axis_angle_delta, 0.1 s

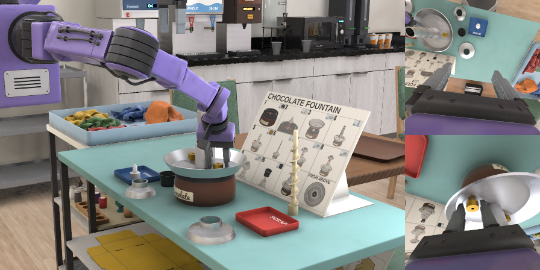R 499 -326 117, 29 30 -91, -73 68 -1, 36. L 534 -11 462, 0 0 -100, 0 100 0, 94. Base. Camera -310 -1543 537, 51 83 -23, 85 -53 0

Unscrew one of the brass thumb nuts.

right position: 0.0 0.0 0.0; rotation: 0.01 -0.01 -1.00 29.0
left position: 0.0 0.0 0.0; rotation: -0.55 -0.73 0.39 0.1
base: 0.0 0.0 0.0
